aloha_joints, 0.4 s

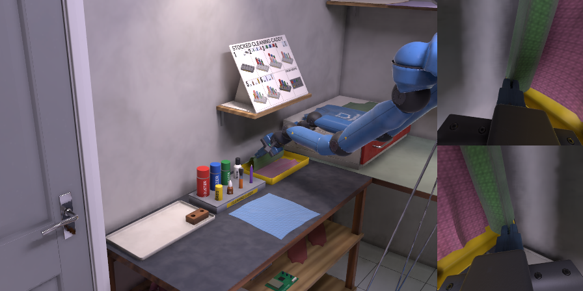R joints -4 33 61 -3 -48 -85, 790 -181 101, 72 0 -69, 69 0 72, 2. L joints -19 40 48 -20 -46 -62, 790 28 99, 72 1 -69, -69 -1 -72, 2. Torso joints 688. Base. Camera -414 1703 938, 61 -71 -36, -76 -66 0
[-0.333, 0.707, 0.835, -0.349, -0.796, -1.079, 0.03, -0.062, 0.583, 1.060, -0.060, -0.836, -1.487, 0.03, 0.688, 0.000, 0.000, 0.000]

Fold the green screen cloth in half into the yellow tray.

[-0.336, 0.673, 0.876, -0.291, -0.885, -1.118, 0.00, -0.065, 0.552, 1.090, -0.056, -0.926, -1.493, 0.00, 0.688, 0.000, 0.000, 0.000]
